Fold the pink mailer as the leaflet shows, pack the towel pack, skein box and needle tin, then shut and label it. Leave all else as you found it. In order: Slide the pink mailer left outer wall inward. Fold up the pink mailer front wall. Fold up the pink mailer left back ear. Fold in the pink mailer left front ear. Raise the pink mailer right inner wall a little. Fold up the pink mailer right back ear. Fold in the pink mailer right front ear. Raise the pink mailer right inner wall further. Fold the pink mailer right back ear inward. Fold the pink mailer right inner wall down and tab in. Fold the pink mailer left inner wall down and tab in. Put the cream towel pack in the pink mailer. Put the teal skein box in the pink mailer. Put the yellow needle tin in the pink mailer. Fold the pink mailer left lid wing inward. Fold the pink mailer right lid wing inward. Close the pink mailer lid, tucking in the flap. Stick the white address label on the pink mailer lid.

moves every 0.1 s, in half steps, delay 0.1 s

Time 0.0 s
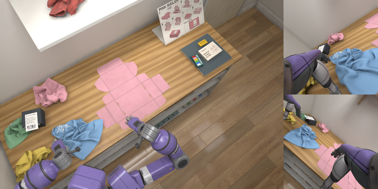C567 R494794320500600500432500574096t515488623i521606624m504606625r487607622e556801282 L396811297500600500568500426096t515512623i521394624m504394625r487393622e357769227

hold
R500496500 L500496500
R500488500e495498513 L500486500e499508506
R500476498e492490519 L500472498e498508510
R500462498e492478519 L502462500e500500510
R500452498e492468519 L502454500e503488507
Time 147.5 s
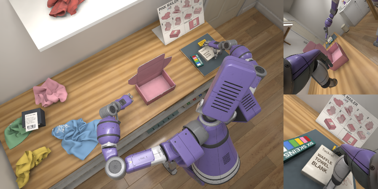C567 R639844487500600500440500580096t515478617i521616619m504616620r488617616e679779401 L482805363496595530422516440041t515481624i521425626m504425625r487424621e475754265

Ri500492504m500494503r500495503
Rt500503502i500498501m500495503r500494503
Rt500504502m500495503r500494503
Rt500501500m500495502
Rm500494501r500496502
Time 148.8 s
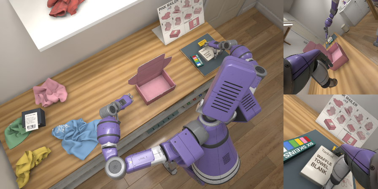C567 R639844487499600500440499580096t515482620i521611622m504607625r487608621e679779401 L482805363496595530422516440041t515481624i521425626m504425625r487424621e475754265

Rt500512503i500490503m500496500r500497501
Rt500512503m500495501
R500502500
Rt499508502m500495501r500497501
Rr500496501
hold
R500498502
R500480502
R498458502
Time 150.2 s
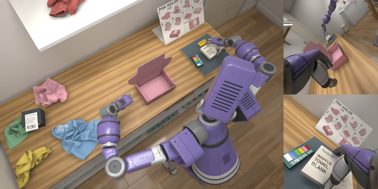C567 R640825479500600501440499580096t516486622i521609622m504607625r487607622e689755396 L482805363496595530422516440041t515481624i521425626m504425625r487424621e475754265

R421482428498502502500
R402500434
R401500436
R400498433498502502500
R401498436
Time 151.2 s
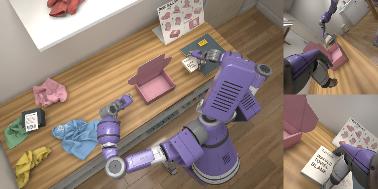C567 R594820445500600500443500582096t515485622i521608623m504606625r487606622e678781401 L482805363496595530422516440041t515481624i521425626m504425625r487424621e475755265

R400498433
R399498435500502500500
R399498435500502500500
R401498436500502500500
R404498434500502500500
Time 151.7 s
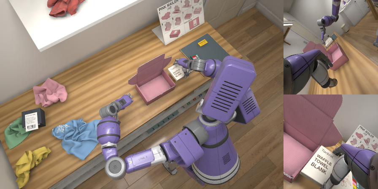C567 R568820429500600500445500583096t515485622i521608623m504606625r487606622e650799407 L482805363496595530422516440041t515481624i521425626m504425625r487424621e475755265

R402498434
R403498436500502500500t498508501i500494502r501497501e384520497
R399498435e381512493
R403500438500502500500e386508486
R408514453e402508479
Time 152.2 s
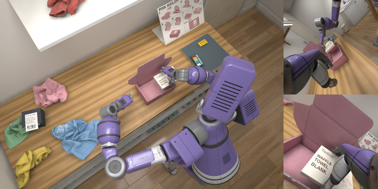C567 R543819412500600500446500584096t515487622i521609622m504607625r488607622e620805406 L482805363496595530422516440041t515481624i521425626m504425625r487424621e475755265

R414522471e421504477
R445520488t498505501i500492503m500494501r500495501
hold
hold
hold
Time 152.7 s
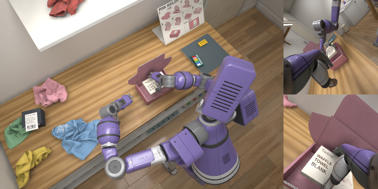C567 R529823407500600500447500584096t515486621i521608623m504606625r487606622e609805403 L482805363496595530422516440041t515481624i521425626m504425625r487424621e475754265

hold
hold
R500502500512500509500
R502506500523502515500
R502518500520502512500
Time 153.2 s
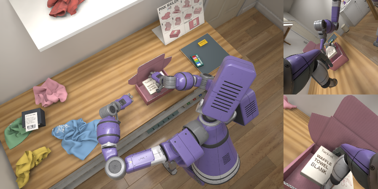C567 R529823407495600508447490584096t515486621i521608623m504606625r487606622e612807403 L482805363496595530422516440041t515481624i521425626m504425625r487424621e475754265

R500530500i499493502m501496501r500497501
R500538500
R500540500
R500544500493500494500e509508496
R500546500488500491500e503504497
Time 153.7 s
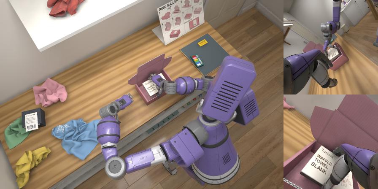C567 R529833407494599510448488584096t515486621i521608623m504606625r487606622e615810400 L482805363496595530422516440041t515481624i521425626m504425625r487424621e475755265

R500550500484500490500e501506496
R500550500484500490500
R500542500
R498532500496498499500
R500520500
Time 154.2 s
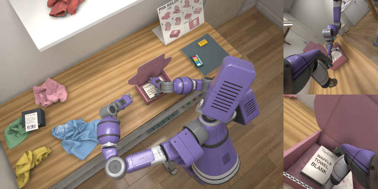C567 R529844407500600500447500585096t515486621i521608623m504606625r487606622e615812399 L482805363496595530422516440041t515481624i521425626m504425625r487424621e475755265

R502508500500500500500
hold
R500500500
Rt499505501i500495502m500496501
Rt500502500i500498500m500499500r500499500
Rt500499500i500501500m500501500r500501500
Rt500498499i500501499m500502499r500502499
R500500500t500498499i500502499m500502499r500502499
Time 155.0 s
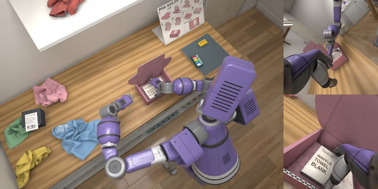C567 R529845407500600500447500585096t515484621i521610622m504607625r487607622e616812398 L482805363496595530422516440041t515481624i521425626m504425625r487424621e475755265

Ri500501499m500502499r500502499
hold
hold
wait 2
R500480500
R500460500t499501501i500498501r500501499
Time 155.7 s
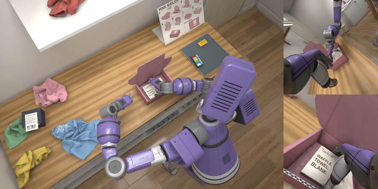C567 R529844407500600500447500585096t516483620i521611621m504610624r487609621e615812399 L482805363496595530422516440041t515481624i521425626m504425625r487424621e475755265

R500438500t499503501m500499500
R500428498t500501501m500498501r500498500
R500420498t500502501m500499500e475470521
R506426501500498500500t500505502i500498501m500498501r500497502
R539450519500484500500t500504502i500496502m500498501
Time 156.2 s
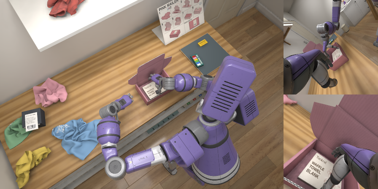C567 R529826407499600500447499585096t515486622i521609622m504608624r487608621e611806403 L482805363496595530422516440041t515481624i521425626m504425625r487424621e475755265

R574482534500468498500t500503502m500496501r500497501
R599496546500458498500t500502501i500496502
R601498546498458500500i500500501m500499500r500497500
R598500548498458500500t500508502i500496501m500497500e645456513
R600500548500458500500t500503501i500498501m500497500r500498500e644442505
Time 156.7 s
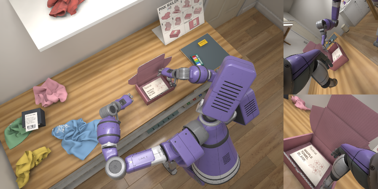C567 R552823417500600500422500562096t515490624i521604625m504604625r487604622e642800409 L482805363496595530422516440041t515481624i521425626m504425625r487424621e475755265

R599500546500458500500t500503501i500499500m500499500r500498500
R601500546498458500500t500506501i500501500m500499500r500497500
R598498548498458500500t500501500i500499500m500498500
R598498548500458500500t500502500i500501500m500498500r500497500
R598500548500458500500t500498499m500498500r500499500
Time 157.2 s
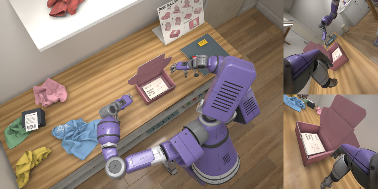C567 R577823429500600500404500529090t515496625i521600626m504601625r487600622e672782405 L482805363496595530422516440041t515481624i521425626m504425625r487424621e475754265

R599500546498458500500t500501500i500496500m500496500r500497500
R596498547498458500500t500502500i500498500m500499500
R596498547500458500500t500501500m500498500r500499500
R599498546500458500500t500502499i500498499m500497500r500498500
R597498543500458500500t500502500i500499500m500498500r500497500
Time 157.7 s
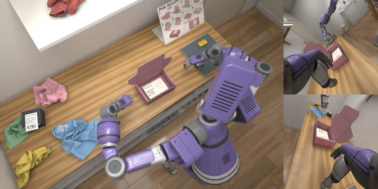C567 R602823441500600500400500493085t515498625i521598626m504598625r487598622e683769400 L482805363496595530422516440041t515481624i521425626m504425625r487424621e475754265

R599500546500456500500t499500500m500498500r500498500
R591500542500458498500t500501500i501500500r500498500
R560500527498472498500t500506500i500496500m500498500
Rt500501500i500499500m500498500
Rt500501500m500499500
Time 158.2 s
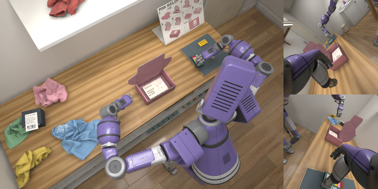C567 R620822449499600500406499466078t515502625i521595626m504595625r487594622e682770401 L482805363496595530422516440041t515481624i521425626m504425625r487424621e475754265

R498502498500500498500t500498500i500499500m500499500
hold
hold
hold
B499495506
B499487515
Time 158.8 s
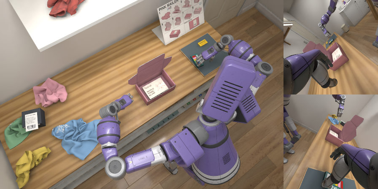C567 R619822449500600500406500466079t515500625i521594626m504594625r487594622e682770401 L482805363496595530422516440041t515481624i521425626m504425625r487424621e476754265

B498479524
B498476527
B498478524
B499486515
hold
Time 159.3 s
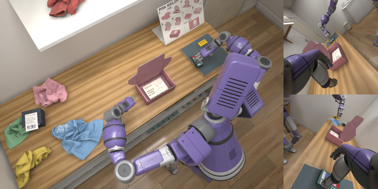C567 R617823455500600500409500459079t515500625i521594626m504594625r487594622e683770413 L487805359494595529427516434041t515481624i521425626m504425625r487424621e488754260

hold
hold
hold
hold
hold
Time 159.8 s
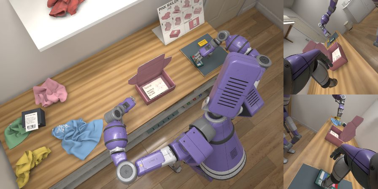C567 R616822455500600500409500459079t515500625i521594626m504594625r487594622e683770413 L486805359494595529427516433041t515481624i521425626m504425625r487424621e488754260

hold
hold
R499504504
R495520523
R488538545
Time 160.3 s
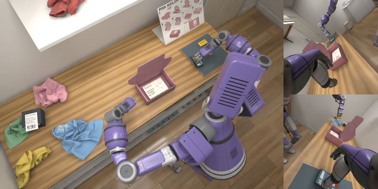C567 R617823456500600500409500459079t515500625i521594626m504594625r487594622e682772413 L486805359494595529427516433041t515481624i521425626m504425625r487424621e488754260

R483550558
R483548558
R490530535
hold
hold
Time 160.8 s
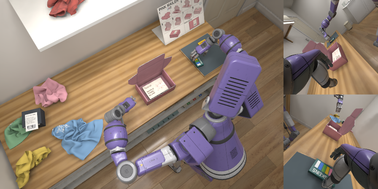C567 R613833467500600499409500458079t515500625i521594626m504594625r487594622e670781418 L486805359494595529427516433041t515481624i521425626m504425625r487424621e488754260

hold
R502518500502502500500
R502536500502504500500
R502550498
R500552498
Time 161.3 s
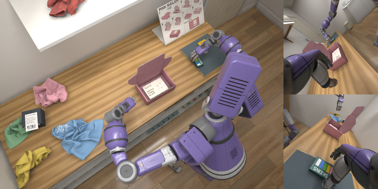C567 R614836467500600500408500460079t515500625i521594626m504594625r487594622e670782418 L486805359494595529427516433041t515481624i521425626m504425625r487424621e488754260

R500534500
R500514500
hold
Rt500502500i500498500m500497500r500498500
Rt500507500i500493500m500492500r500492500
Rt500511500i500489500m500488500r500488500
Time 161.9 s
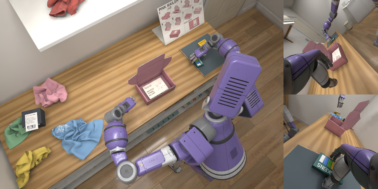C567 R614843467500600501408500460076t515501625i521593626m504592625r487593622e669785417 L486805359494595529427516433041t515481624i521425626m504425625r487424621e488754260

Rt500510500i500489500m500488500r500488500
Rt500510500i500489500m500490500r500490500
Rt500508500i500496500m500495500r500495500
Rt500498500m500499500r500496500
Rt500504499i500498499m500499499r500499500
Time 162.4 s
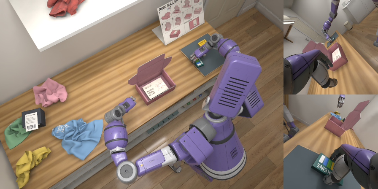C567 R614843467500600501408500460052t515512625i521579626m504579626r487579622e669785417 L486805359494595529427516433041t515481624i521425626m504425625r487424621e488754260

Rt500512499i500494499m500497499r500498500
Rt500518498i500492499m500496499
Rt500516498i500492499m500496499r500498499
Rt500518497i500489499m500492499r500497499
hold
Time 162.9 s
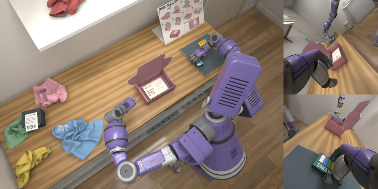C567 R614843467500600501408500460050t516514624i521578625m504579625r487578621e669785417 L486805359494595529427516433041t515481624i521425626m504425625r487424621e488754260

hold
hold
R500478500
R498454498
R501426486
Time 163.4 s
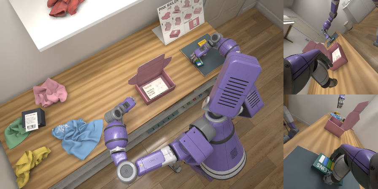C567 R614839467500600501408500460049t516513624i521577625m504578625r487578621e670783417 L486805359494595529427516433041t515481624i521425626m504425625r487424621e488754260

R506416471
R515414448e566434479
R511430431
R471460426498498500500
R425484433498496500500
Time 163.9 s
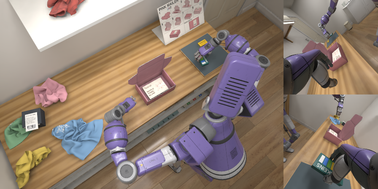C567 R614821454500600501408501460049t516513624i521577625m504577625r487578621e683770413 L486805358494595529427516434041t515481624i521425626m504425625r487424621e488755260

R397498437498496502500
R398498441498496502500
R400498442498494502500
R398498441500494500500
R395498438500494500500
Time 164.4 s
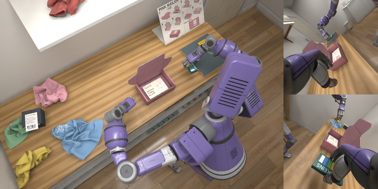C567 R587820438501600500410501456049t516513624i521577625m504577625r487578621e671781418 L486805359494595529427516433041t515481624i521425626m504425625r487424621e488755260

R398498441500496502500e428534521
R397498439500494502500
R397498439500494502500
R399498439500494500500
R397498439500494500500
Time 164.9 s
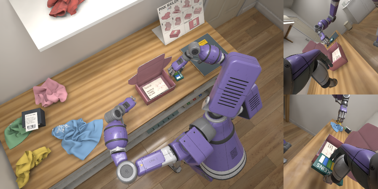C567 R561820423501600500413501451049t516513624i521577625m504577625r487578621e650790422 L486805359494595529427516433041t515481624i521425626m504425625r487424621e488755260

R397498439
R400498440500496502500
R399498439500494502500
R400500444500494502500
R404512453
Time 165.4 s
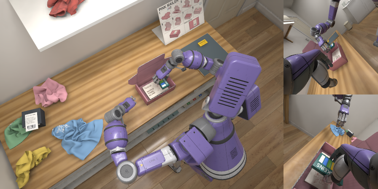C567 R535820407501600499415500447049t516513624i521577625m504577625r487578621e623794421 L486805359494595529427516433041t515481624i521425626m504425625r487424621e488755260

R418522470t499518498r501498500
R450520483
R482508496
hold
hold
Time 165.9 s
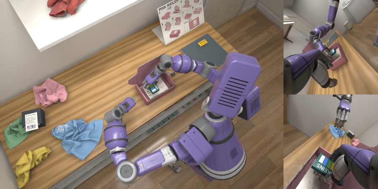C567 R523823403500600500415500447049t515513625i521577625m504577625r488578621e613795418 L486805359494595529427516433041t515481624i521425626m504425625r487424621e488755260

hold
hold
R502494498
hold
R502520498
R502552500
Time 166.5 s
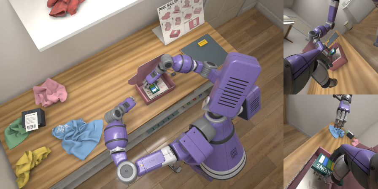C567 R524823403500600500415500447049t515513625i521577625m504577625r488578621e613795418 L486805359494595529427516433041t515481624i521425626m504425625r487424621e488755260

R502570500
R500568500
R500552500
R500536500
R500518500502500500500
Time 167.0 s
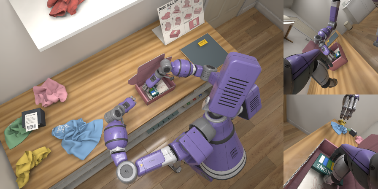C567 R524838403500600499415500447049t515513625i521577625m504577625r488578621e615801415 L486805359494595529427516433041t515481624i521425626m504425625r487424621e488755260

R500506500
hold
R500500500t501518498m501494499r500498500
Rt501513498i499493499m500496499r500499500
Rt500504500i500498500m500498500
Rt500499500i500501500m499500500r500501500
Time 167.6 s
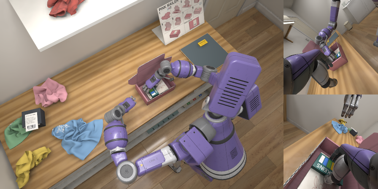C567 R524839403500600500415500447051t515512625i521578626m504578625r488578622e615801414 L486805359494595529427516433041t515481624i521425626m504425625r487424621e488755260

Rt500499500i500501500m500501500
Rt500499500i500502500m500502500r500503500
Rt500498500i500502500m500503500r500503500
Rt500495500i500507500m500507500r500507500
Rt500494500i500508500m500508500r500508500
Rt500497500
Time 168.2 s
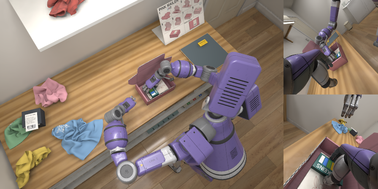C567 R524839403500600500415500447061t515507625i521583626m504583626r488584622e615801414 L486805359494595529427516433041t515481624i521425626m504425625r487424621e488755260

hold
hold
hold
R500482500e500486508
R500458500
R500430498
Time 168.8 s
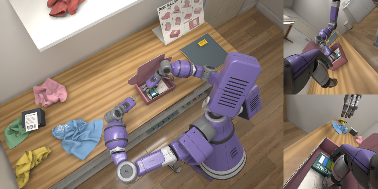C567 R524838403500600500415500447067t515506625i521587626m504588626r488588622e615801415 L486805359494595529427516433041t515481624i521425626m504425625r487424621e488755260

R509418498498502500500
R535432516500512500500
R568464535500524500500
R588484548498530500500
R592484548498530500500
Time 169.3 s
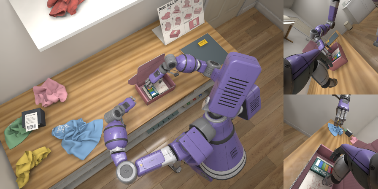C567 R533822407500600500410500457067t515506625i521587626m504588626r488588622e627795421 L486805359494595529427516433041t515481624i521425626m504425625r487424621e488754260

R588484546500530500500
R588486546500530498500
R590486548498532498500t500501500
R592484548498532498500
R590484548500530500500
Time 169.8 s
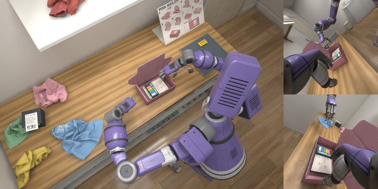C567 R556818420500600500401500484067t515506625i521587626m504588626r488588622e653790421 L486805359494595529427516433041t515481624i521425626m504425625r487424621e488754260

R590484548500530500500
R590484548500532500500
R590484548500532498500e595432478
R590484548500530498500
R588484550500530500500r500499500
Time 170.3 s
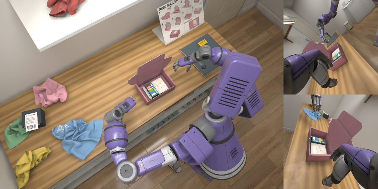C567 R579814432500600500401500511066t515506625i521587626m504588626r488588622e677775415 L486805359494595529427516433041t515481624i521425626m504425625r487424621e488754260

R577496562498532500500i500499500m500499500
R567508578498532500500
R558516584500530500500
R558516584500530500500
R560514584500532498500
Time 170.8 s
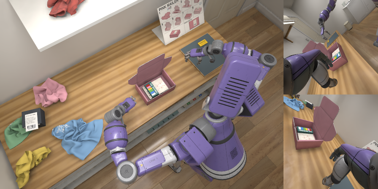C567 R598814450500600500407500538065t515506625i521587626m504587626r488587622e688761410 L486805359494595529427516433041t515481624i521425626m504425625r487424621e488754260

R561514585500532498500
R558516584502532500500
R558516584502532500500
R559516586500532498500
R558514582500530498500
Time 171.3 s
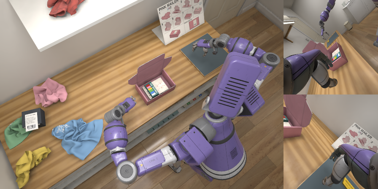C567 R613818471500600500422500562065t515506625i521587626m504587626r488587622e688761410 L486805359494595529427516433041t515481624i521425626m504425625r487424621e488754260

R558516584500532500500
R558514584502532500500
R558514584502530498500
R554516583502528498500
R533530577500520498500
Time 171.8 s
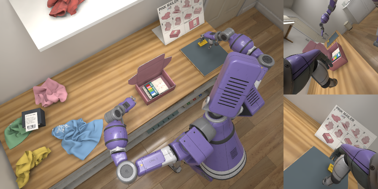C567 R628822493500600499442500581065t515506625i521587626m504587626r488587622e683770413 L486805359494595529427516433041t515481624i521425626m504425625r487424621e488754260

R508542565
R495550562
R492548558
R492530535
hold
